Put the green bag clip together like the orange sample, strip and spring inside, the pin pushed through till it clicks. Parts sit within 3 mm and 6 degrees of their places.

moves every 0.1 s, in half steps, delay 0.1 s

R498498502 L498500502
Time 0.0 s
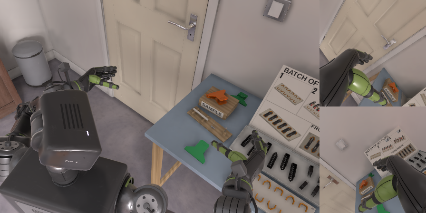C548 R557642350480527594597493523096t515488623i521606624m504606625r487607622l472604602e546695259 L464661430597519518520490403096t515512623i521394624m504394625r487393622l472396602e376704420

B500501498
B501504493
B503508486
B504512479
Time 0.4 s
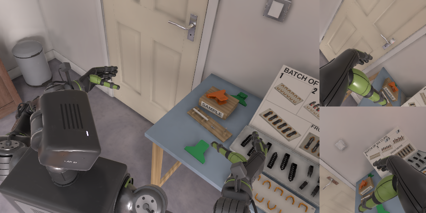C548 R557642349481527594597493521096t515488623i521606624m504606625r487607622l472604602e545695258 L464661430597519516519490402096t515512623i521394624m504394625r487393622l472396602e376704421

B505515472
B507519465
B508522458
B509525452
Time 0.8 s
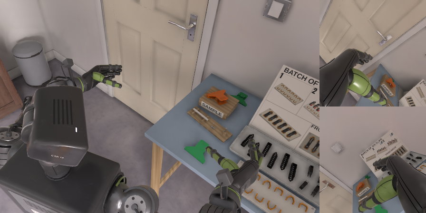C548 R552642343490527596599493512096t515488623i521606624m504606625r487607622l472604602e534695254 L468661433598519507509490401096t515512623i521394624m504394625r487393622l472396602e378704430

B510528447
B512531442
B513533437
B514536432
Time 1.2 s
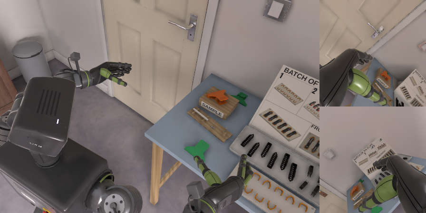C548 R543642333506527596600493495096t515488623i521606624m504606625r487607622l472604602e511695248 L475661436598519491492490401096t515512623i521394624m504394625r487393622l472396602e386704447

B514538428
B515540425
B516541423
B517542420
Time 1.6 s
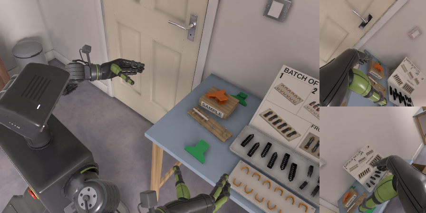C548 R528642322528527592596493473096t515488623i521606624m504606625r487607622l472604602e479695247 L485661438593519469470490405096t515512623i521394624m504394625r487393622l472396602e400704468

B517542419
B517543418
B517543418
B518543418
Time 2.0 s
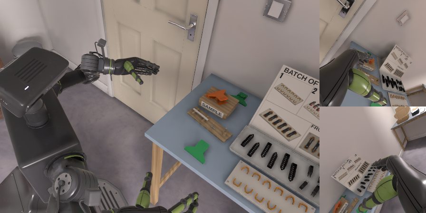C548 R509642314550527582586493450096t515488623i521606624m504606625r487607622l472604602e443695254 L497661437582519446447490416096t515512623i521394624m504394625r487393622l472396602e422704488

B517543420
B516542421
B516541422
B516539425
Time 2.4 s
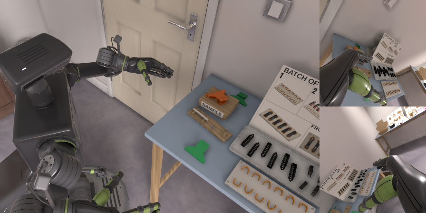C548 R489642312569527567571493430096t515488623i521606624m504606625r487607622l472604602e410695270 L507661434567519428428490431096t515512623i521394624m504394625r487393622l472396602e448704501

B515538428
B514535433
B513533438
B511531443
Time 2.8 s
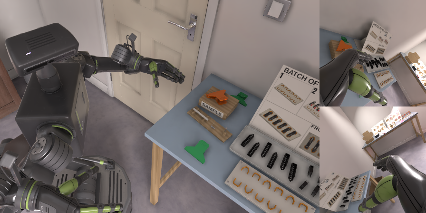C548 R472642314582527551554493416096t515488623i521606624m504606625r487607622l472604602e385695290 L516661429549519415415490448096t515512623i521394624m504394625r487393622l472396602e473704507

B510528447
B509525453
B508522459
B507518465
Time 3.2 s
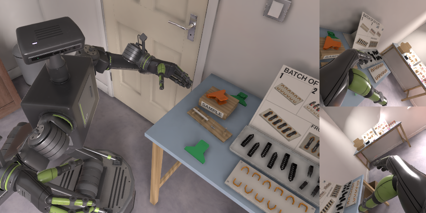C548 R460642318589527537541493409096t515488623i521606624m504606625r487607622l472604602e369695309 L521661424535519408408490462096t515512623i521394624m504394625r487393622l472396602e493704508

B505515472
B503512479
B502508486
B502503493
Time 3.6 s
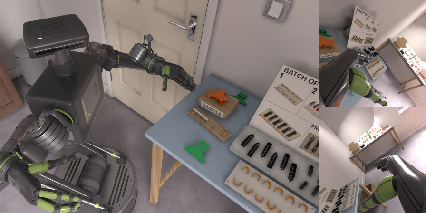C548 R454642320591527530533493406096t515488623i521606624m504606625r487607622l472604602e362695320 L524661422528519406405490470096t515512623i521394624m504394625r487393622l472396602e503704508

hold
hold
hold
hold
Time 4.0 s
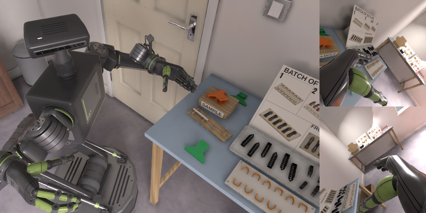C548 R454642320592527530532493406096t515488623i521606624m504606625r487607622l472604602e362695321 L524661421527519406405490470096t515512623i521394624m504394625r487393622l472396602e505704507

hold
hold
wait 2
Li499500500m500508500r500503501
Li497500500m500530494r500525500l501510505
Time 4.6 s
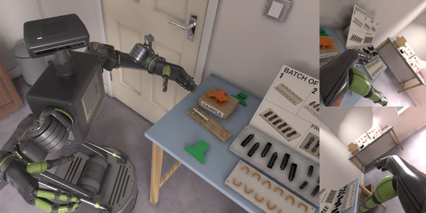C548 R454642320592527530533493406096t515488623i521606624m504606625r487607622l472604602e362695321 L524661421527519406405490470096t515512623i521394624m504394625r487393622l472396602e505704507

Li495500500m501553474r501555484l504540505
Li495500500m502552453r502560458l507562484
Lm502531456r503540446l506553457
Lr502514464l503526455
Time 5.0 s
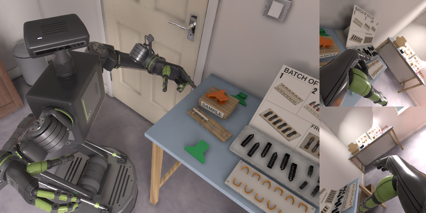C548 R454642320592527530533493406096t515488623i521606624m504606625r487607622l472604602e362695321 L524661421527519406405490470073t515512623i516395624m505452591r489455595l477449600e505704507

Ll500503472
Lm500501498r500500498l500500493
Lr500500496l501500496
hold
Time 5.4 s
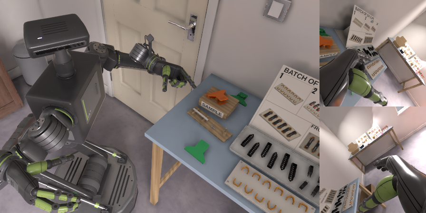C548 R454642320592527530533493406096t515488623i521606624m504606625r487607622l472604602e362695321 L524661421527519406405490470072t515512623i515395624m506456574r490460570l478461562e505704507

Ll501500498
Ll500499499
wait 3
L507500503502502502500t500499501i500502501
L523498514513508504500t500488502i500517502
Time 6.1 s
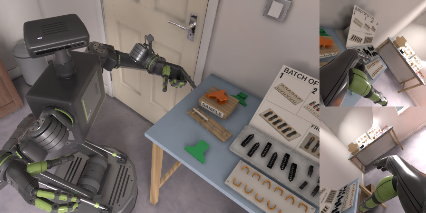C548 R454642320592527530533493406096t515488623i521606624m504606625r487607622l472604602e362695321 L524661421527520406405490471072t515512623i515395624m506457574r490460566l479461559e505704507

L542496526524514505500t500488501
L551496533527518505500t500486501i500513500
L553498532529520504500t500492500i500509499
L553500532531520504500i500509500
